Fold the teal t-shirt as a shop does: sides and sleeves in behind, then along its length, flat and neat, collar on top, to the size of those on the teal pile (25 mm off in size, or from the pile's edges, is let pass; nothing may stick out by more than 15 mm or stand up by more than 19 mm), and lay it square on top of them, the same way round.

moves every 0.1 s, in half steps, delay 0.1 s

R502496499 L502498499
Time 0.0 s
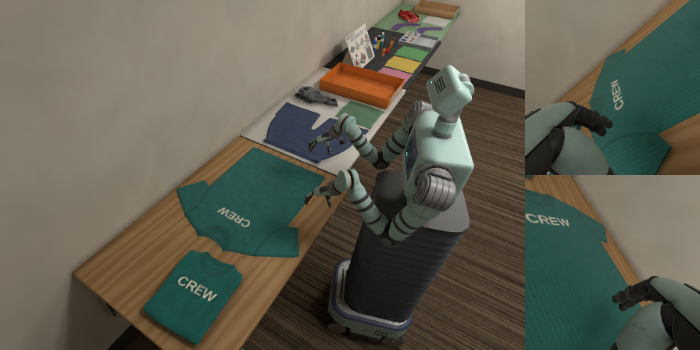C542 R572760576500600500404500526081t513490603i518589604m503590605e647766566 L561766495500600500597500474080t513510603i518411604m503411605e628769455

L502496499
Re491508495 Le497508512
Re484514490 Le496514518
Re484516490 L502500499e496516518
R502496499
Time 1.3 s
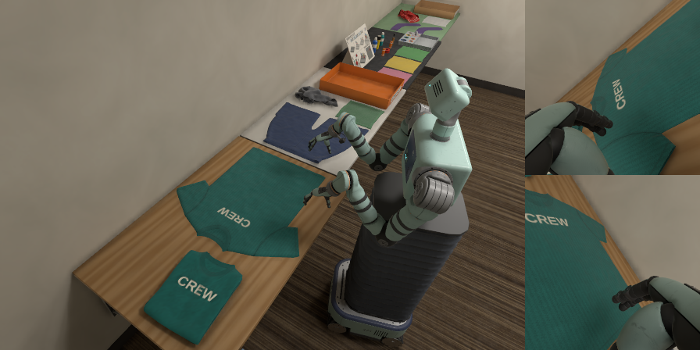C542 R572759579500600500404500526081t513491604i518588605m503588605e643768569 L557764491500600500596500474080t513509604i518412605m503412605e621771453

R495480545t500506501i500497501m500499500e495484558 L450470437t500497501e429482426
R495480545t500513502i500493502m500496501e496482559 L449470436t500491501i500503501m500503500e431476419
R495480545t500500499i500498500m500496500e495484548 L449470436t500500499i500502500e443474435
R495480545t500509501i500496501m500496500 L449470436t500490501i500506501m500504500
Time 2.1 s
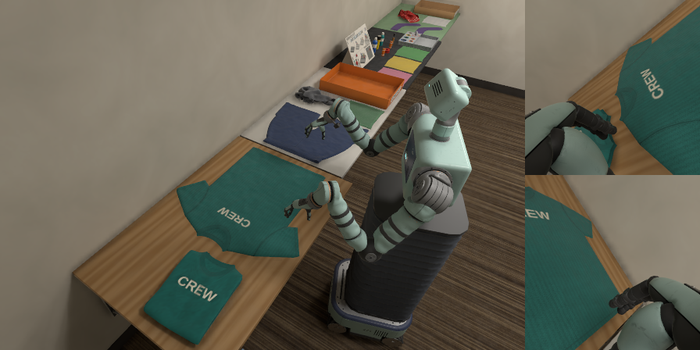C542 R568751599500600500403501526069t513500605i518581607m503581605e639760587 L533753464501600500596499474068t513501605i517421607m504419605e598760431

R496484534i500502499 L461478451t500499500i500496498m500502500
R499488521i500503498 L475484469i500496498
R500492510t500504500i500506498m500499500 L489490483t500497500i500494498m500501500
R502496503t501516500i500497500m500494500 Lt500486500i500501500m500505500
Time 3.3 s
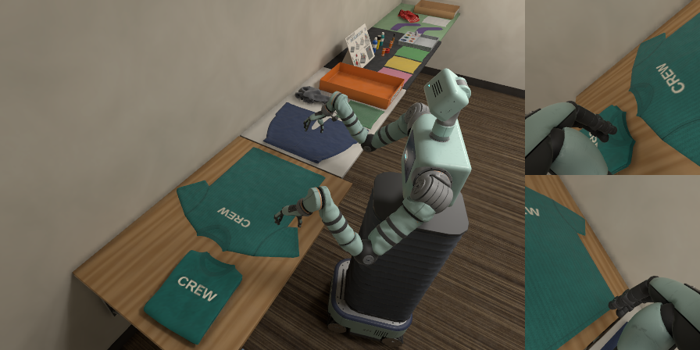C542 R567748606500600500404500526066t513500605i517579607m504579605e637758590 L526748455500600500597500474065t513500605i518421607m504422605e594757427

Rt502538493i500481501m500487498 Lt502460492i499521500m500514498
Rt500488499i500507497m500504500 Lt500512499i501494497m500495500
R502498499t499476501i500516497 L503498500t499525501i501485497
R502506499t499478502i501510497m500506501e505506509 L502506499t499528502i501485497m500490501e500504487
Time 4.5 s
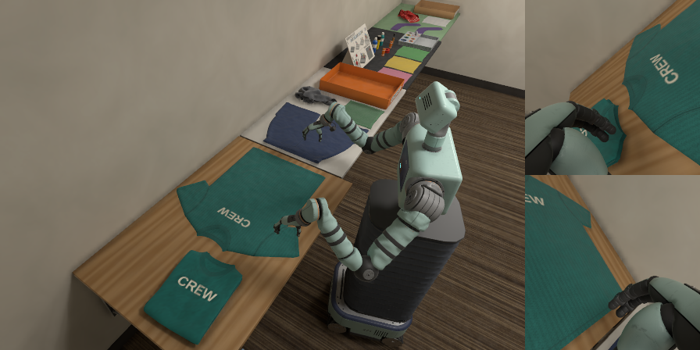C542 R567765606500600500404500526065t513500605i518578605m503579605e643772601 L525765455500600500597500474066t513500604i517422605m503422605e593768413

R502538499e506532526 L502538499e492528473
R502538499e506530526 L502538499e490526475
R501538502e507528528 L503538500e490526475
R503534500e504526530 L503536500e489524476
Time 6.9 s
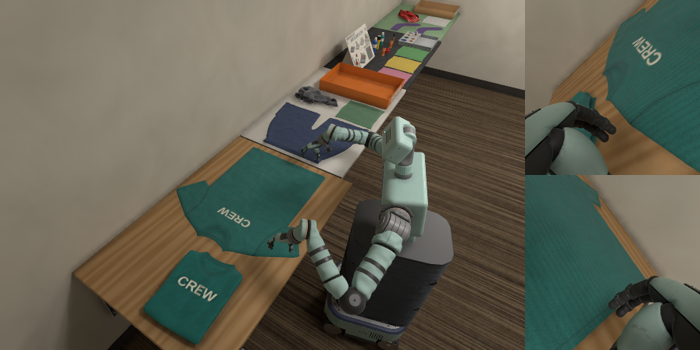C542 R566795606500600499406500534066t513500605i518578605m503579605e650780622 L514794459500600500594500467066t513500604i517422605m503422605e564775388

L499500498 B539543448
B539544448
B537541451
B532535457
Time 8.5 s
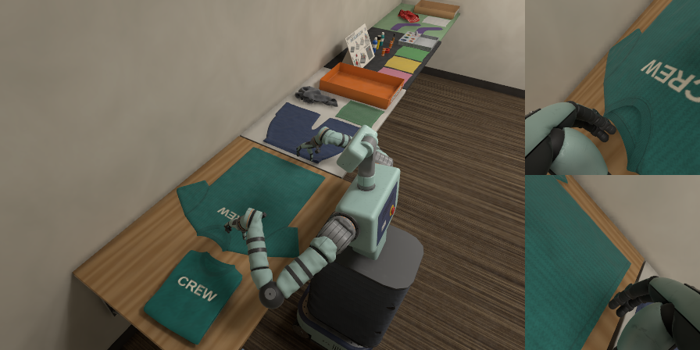C542 R559795607500600500417500556066t513500605i518578605m503579605e647780603 L473795477500600500583500445066t513500604i517422605m503421605e509775396

R502504499 L502504499
R503512498 L502512499
R506522498 L504522499
R508530497 L506530498
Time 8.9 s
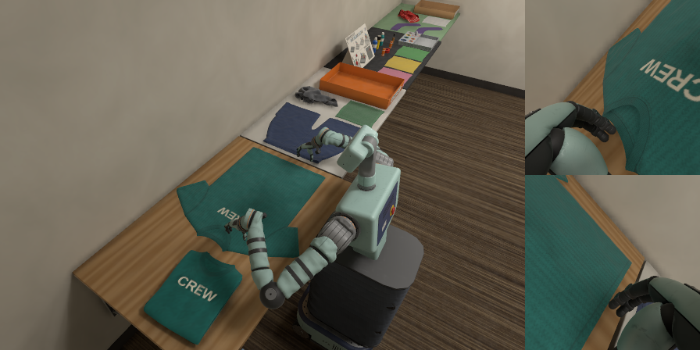C542 R560797607500600500417500556066t513500605i518578605m503579605e648782602 L473797477500600500583500445066t513500604i517422605m503421605e510777396

R508532497 L507532499
R508532497 L507534499
R508534497 L506534498
R508534497 L506534498500502500500
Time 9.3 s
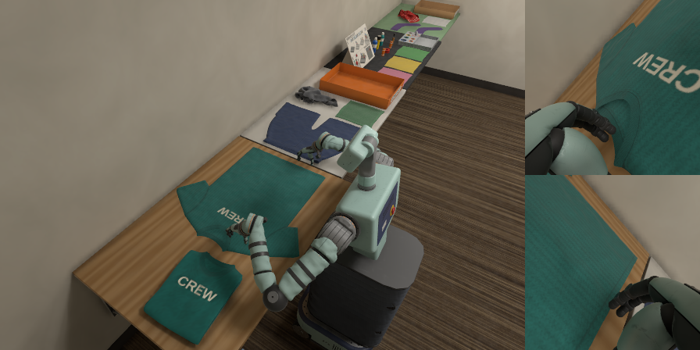C542 R561805607500600500417500556066t513500605i518578605m503579605e651787599 L474805477500600500583500445066t513500604i517422605m503421605e513782395

R509532498e507526479 L506532498
R509532498 L506532498
R508532497 L506532498e518530504
R508532497 L506532501e517528505
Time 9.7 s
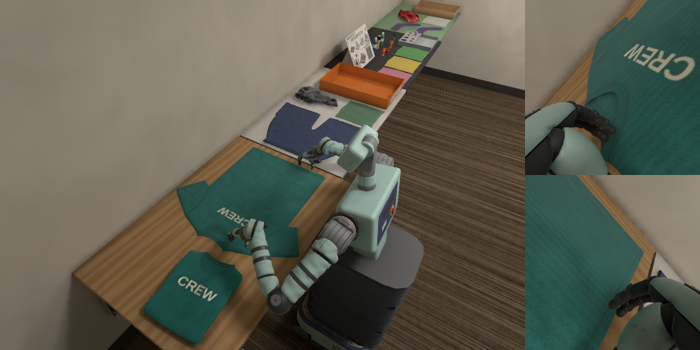C542 R563813607500600500417500556066t513500605i518578605m503579605e653792594 L475812477500600500583500444066t513500604i517422605m503421605e517787395

R506524498500502500500 L504526499
R503516498 L504516499
R502506499
hold
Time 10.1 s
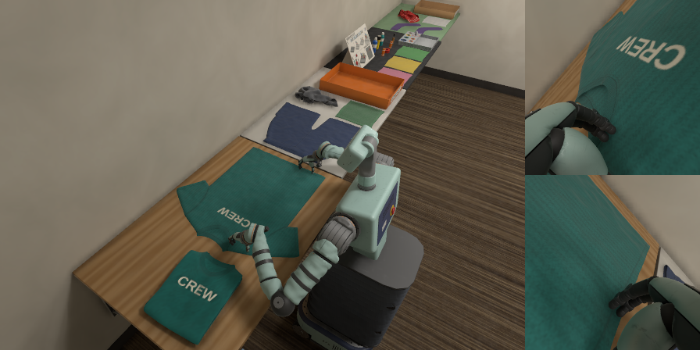C542 R563818606500600500417500556066t513500605i518578605m503579605e654794592 L475818477500600500583500444066t513500604i517422605m503421605e519790395

hold
hold
R502500499 L502500499
R502504499 L502504499
R502504499 L502504499
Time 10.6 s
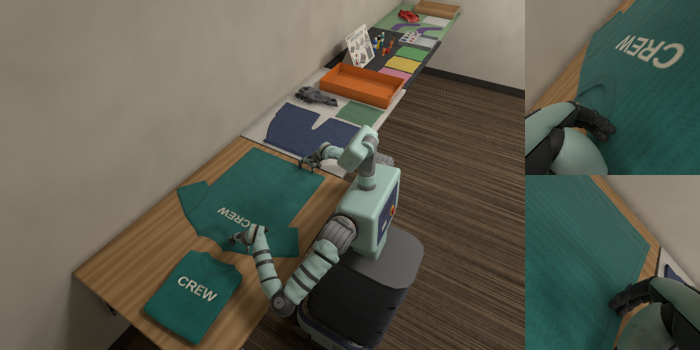C542 R563819606500600500417500556066t513500605i518578605m503579605e654795592 L475819477500600500583500444066t513500604i517422605m503421605e519790395

R502504499 L502504499
hold
hold
hold
R502500499 L500500500
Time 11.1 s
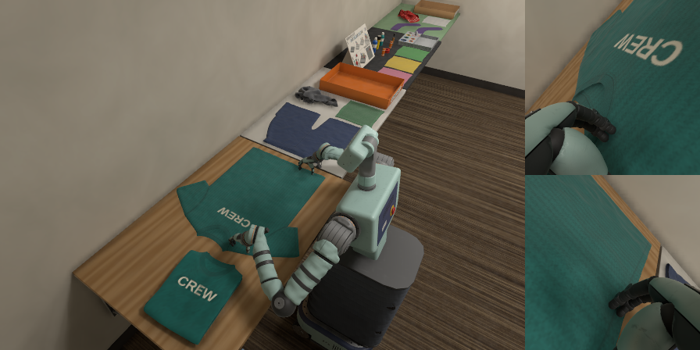C542 R563819606500600500417500556066t513500605i518578605m503579605e654795592 L475819477500600500583500444066t513500604i517422605m504421605e520790395

R502504499 L500502500
L502502499
hold
Rm500499500
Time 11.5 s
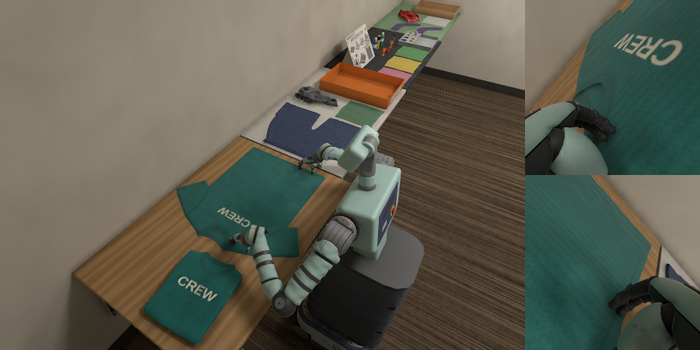C542 R563820606500600500417500556066t513500605i518578605m503579605e655795591 L475820477500600500583500444066t513500604i517422605m504421605e520791395

hold
Rt500502500i500498500m500497500 Lt500498500i500502500m500502500
Rt500513500i499491500m500495500 Lt500489501i500507501m500504501
R502500499t501528498i499482500m500490500 Lt501478499i500514500m500508500
Rt502534495i499477498m500487499 Lt501475498i500517500m500510500
Rt501523495i500483498m500488499 Lt501484498i500512499
Rt500510497m500491499 Li500509499m500507500
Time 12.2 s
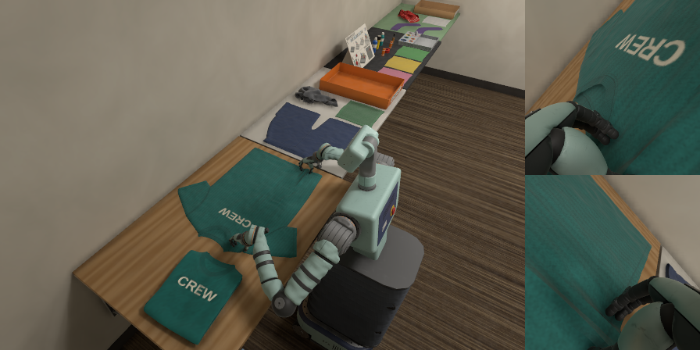C542 R563820606500600500417500556024t514527602i517560605m503567604e654795591 L475820477500600500583500444034t514479604i517434606m504430605e520791395

Rt499495501i501500500m500498501 L502500499t499503500i500502499m500502500
Rt499482504i500511502m500507502 Lt499512501i500495500m500496500
Rt499475504i500517502m500511502 Lt499518501i500489500m500493500
Rt499479502i500517501m500512501 Lt499515501i500489501m500493501
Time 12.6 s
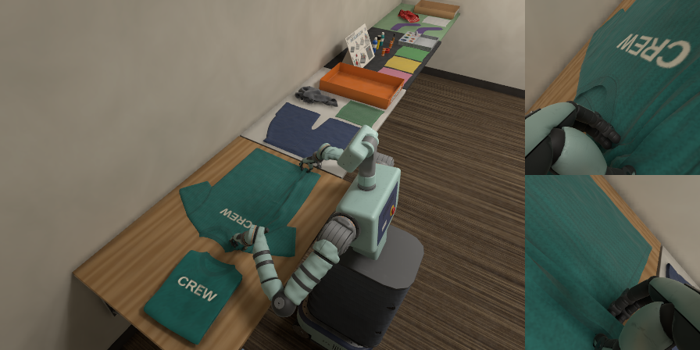C542 R563820606500600500417500556029t513522603i518561605m504565605e655795591 L475820477500600500583500444037t513483604i517434605m504432605e520791395

Rt500483500i500513499m500509500 Lt500511500i500491500m500494501
Rt500488499i500509499m500507500 Lt500507500
R500500500 Lt500503500i500496500m500496500
Rt500501500i500498500m500499501 Lt500498500i500502500m500501500
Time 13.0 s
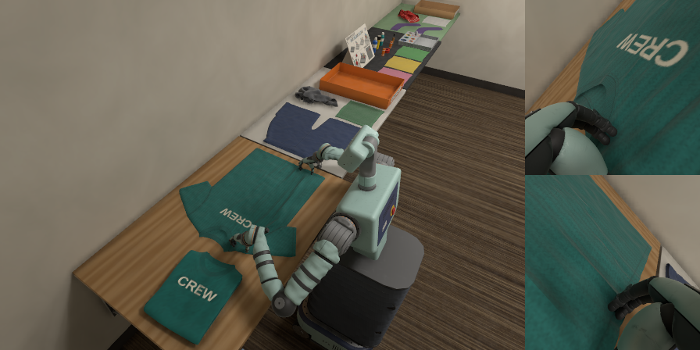C542 R563820606500600500417500556062t513502604i518577605m503575605e654795591 L475820477500600500583500444058t513496604i517424605m504426605e520791395

Rt501517500i500489500m500495500 Lt500491500i500505500m500503500
Rt502534496i500478499m500489499 Lt501475497i500516499m500508499
Rt504545487i500471495m500483497 Lt503462491i500525497m500514498
Rt503533488i500476494m500484497 Lt503465489i500525495m500515498
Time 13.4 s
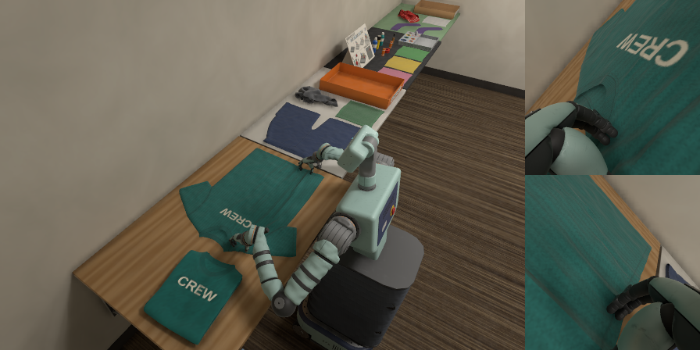C542 R563820606500600500417500556030t514523603i518562605m504568604e654795591 L475820477500600500583500444036t513481604i518434605m504431604e520791395

Rt501514494i499486496m500487498 L502498499t502481493m500513498
Rt499502500i499493498m500493500 Lt500496499i500508498m500508499
Rt499495503i500498500m500500501 Lt499504502i499502500m500502501
Rt498483506i500507502m500508503 Lt498516505i500493502m500494502
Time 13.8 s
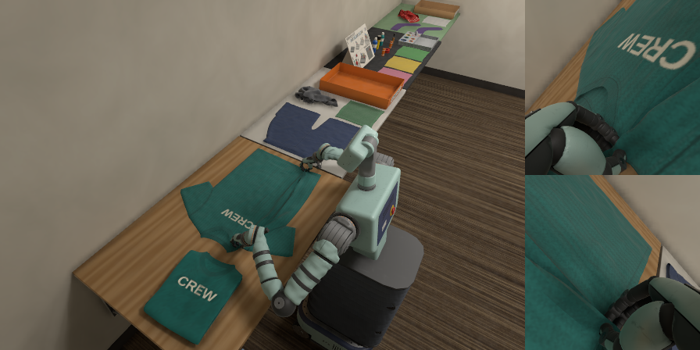C542 R563820606500600500417500556002t515539598i517552603m503554603e654795591 L475820477500600500583500444004t515463599i518447603m504444603e520791395

Rt498475505i501514502m500512502 Lt498524505i500487502m500490502
Rt499476504i500515502m500511502 L502498499t498522503i500486501m500491501
Rt499480501i500512501m500509501 Li500489501m500493501
Rt500485500i500507500m500507500 Lt500505500i500492500m500495500
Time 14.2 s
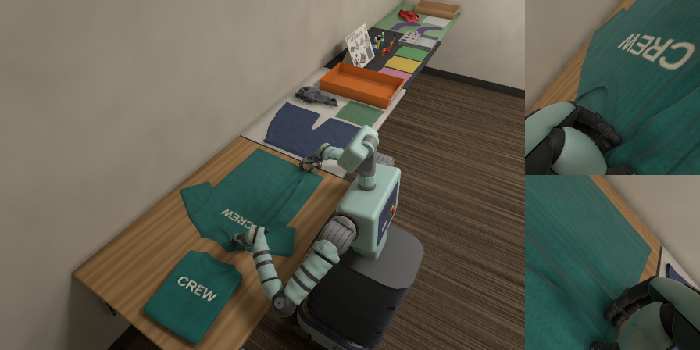C542 R563820606500600500417500556035t513517604i518565605m503565605e654795592 L475820477500600500583500444037t513485604i518435605m504435605e520791395

Rt500488500i500505500m500505501
Rt500499500i500499500m500500501 Lt500498500i500501500m500501500
Rt500516499i500492500m500496500 Lt501490500i500505500
Rt502533494i500482497m500491498 Lt500498500i500502500m500501500
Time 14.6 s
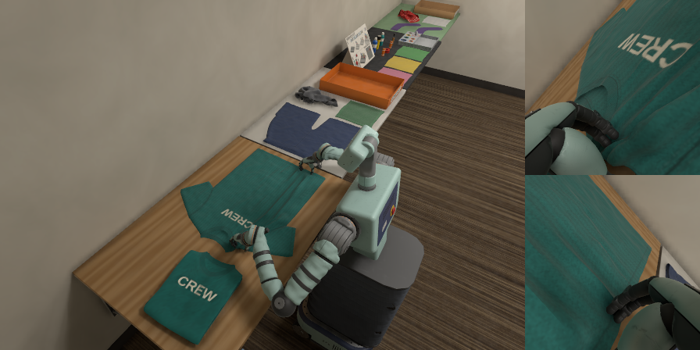C542 R563820606500600500417500556049t513507604i518569605m503568605e654795592 L475820477500600500583500444042t513487604i518432605m504432605e520791395

Rt504542485i499474493m500486496 Lt500495500i500504500m500502500
Rt504536484i499476492m500486496 Lt501485496i500512498m500507499
Rt502517493i500487496m500490498 Lt500501500i500504500m500504500
R502496499t500506499i500492498m500496501 Lt500491498i500507499m500504500
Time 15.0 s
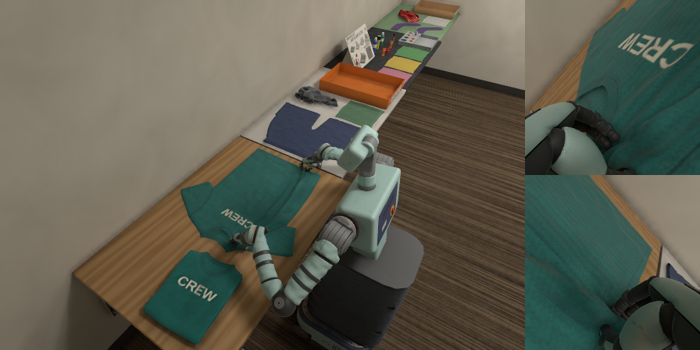C542 R563820606500600500417500556000t514539598i516551602m503553602e654795591 L475820477500600500583500444024t513476603i518440604m504437604e520791395

Rt500500501i501495499m500499501 Lt499508502i500497501m500500501
Rt499497502i500497500m500499501
Rt499496502i500498500 Lt500505502i500499501m500502501
Rt499493503i500500501m500501501 Lt500497500i500502500m500501500
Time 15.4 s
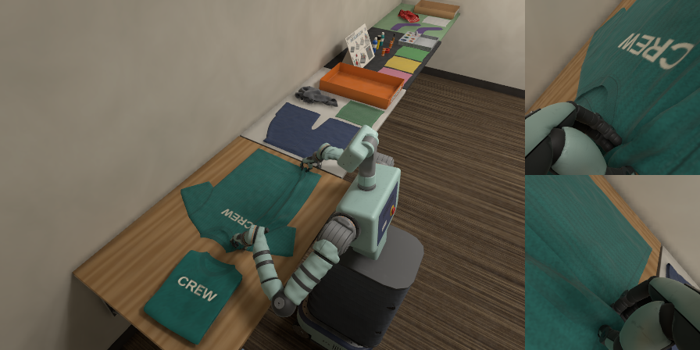C542 R563820606500600500417500556002t514537600i517551604m503553603e654795592 L475820477500600500583500444029t513481604i518440605m504438605e520791395

Rt499488503i500505501m500505501 Lt500499500i500501500m500502500
Rt499485503i500508502m500507502
Rt499487502i500508501m500507501 Lt500502500
Rt499489501i501507501m500505501
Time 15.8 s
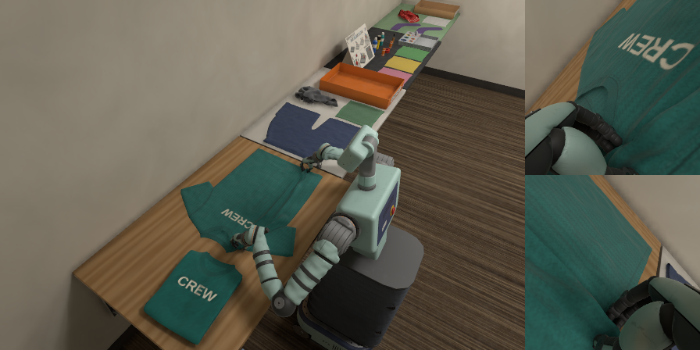C542 R563820606500600500417500556019t513524604i517556605m503557605e654795592 L475820477500600500583500444027t513480605i518441605m504440605e520791395

Rt500492500i501505500m500504500 Lm499501500
Ri501504500m500503501
Rt500501500i500499500m500499500 Lt500498500i500502500m500503500
Rt501515497i499491498m500496499 Lt501492498i500504499
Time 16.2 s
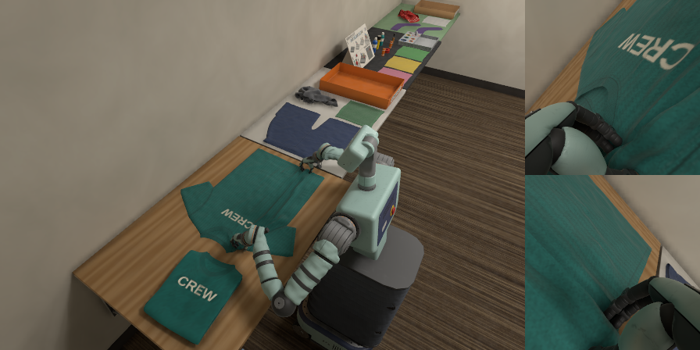C542 R563820606500600500417500556032t513516604i518561605m503561605e654795592 L475820477500600500583500444028t513481605i517441605m503440605e520791395

Rt503530491i499482495m500491497 Lt502477493i500514496m501507498
Rt505539481i499475490m500487495 Lt504467486i499521492m500511496
Rt504530484i499480491m500488496 Lt504470485i499520492m500511496
Rt503522488i500483493 Lt503478488i500516493m500509497
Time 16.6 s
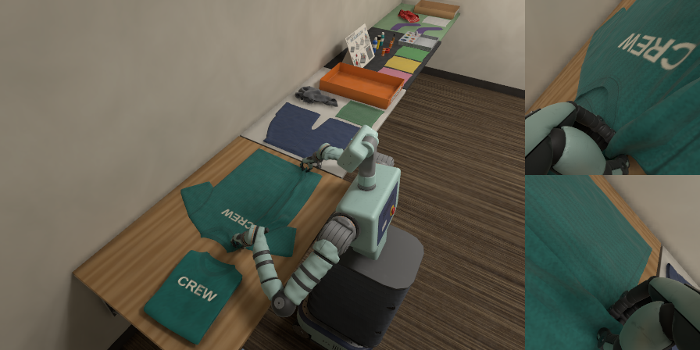C542 R563820606500600500417500556000t514537599i517549602m503551602e654795592 L475820477500600500583500444002t514464600i517451602m504448603e520791395

Lt504477487i501518492m500507497
Rt502522487i496482492m501494498 Lt503477487i499519492m500507498
Rt504523487i499479491m501492498 L502498499t502476485i496520491m501509497
Rt504524485i499478489m501491497 Lt504474484i499523490m501510497
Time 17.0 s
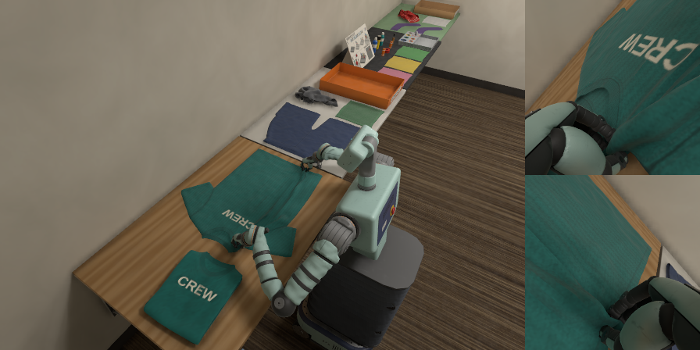C542 R563820606500600500417500556000t514539600i518550604m503549602e654795592 L475820477500600500583500444000t514463601i517450604m503451603e520791395

Rt504525485i498477489 Lt504473483i500523489
R502500499t504527483i498476488m501490496 Lt504471482i499524488m500510496
Lt504470481i499524487m500511495
Rt504528482i498475487m501489495 L502500499i499525487
Rm500488495
hold
Rt504529481i498474487 Lt504469480
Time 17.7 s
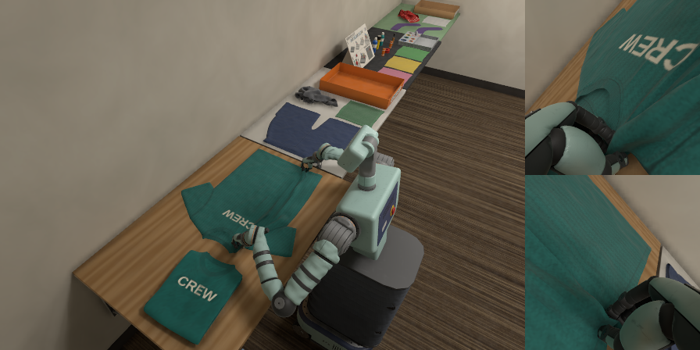C542 R563820606500600500417500556000t514538601i518549605m503548604e654795591 L475820477500600500583500444000t514464602i518451605m503453604e520791395

Ri498474486 Lm501511495
Rm502489494
Rt505530480i498474486m502488494 Li498526486
Lm502511494
hold
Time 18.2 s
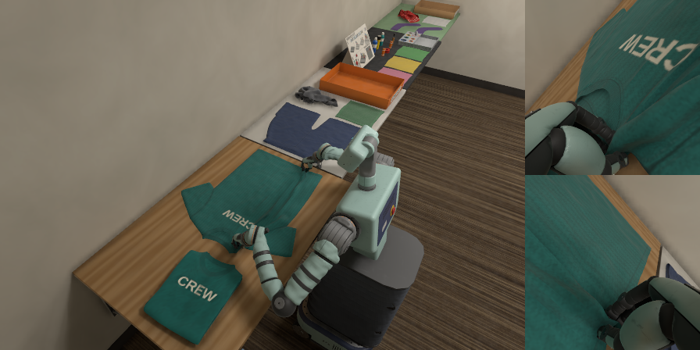C542 R563820606500600500417500556000t515538602i519549605m506547604e654795592 L475820477500600500583500444000t514464602i518451605m502453604e520791395

Lt504468479
Lm502512494
R502496499 L502496499
R503490498 L503488498
R506478498 L505476496
